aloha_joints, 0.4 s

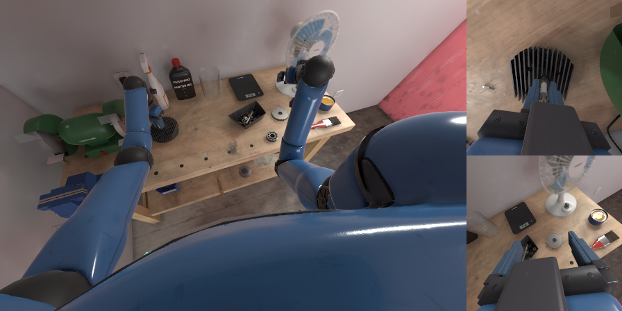R joints 23 27 133 0 -110 0, 553 -416 1178, 71 -30 -64, -39 -92 0, 94. L joints -4 53 48 0 -101 151, 707 166 949, 0 0 -100, 56 83 -1, 21. Torso joints 678. Camera 92 -21 1585, 46 -15 -88, -32 -95 0
[-0.078, 0.918, 0.837, 0.004, -1.758, 2.629, 0.22, 0.402, 0.476, 2.315, 0.005, -1.919, 0.003, 1.00, 0.678]

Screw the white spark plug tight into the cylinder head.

[-0.080, 0.916, 0.840, -0.002, -1.760, 2.930, 0.09, 0.403, 0.476, 2.314, 0.005, -1.918, 0.003, 1.00, 0.678]
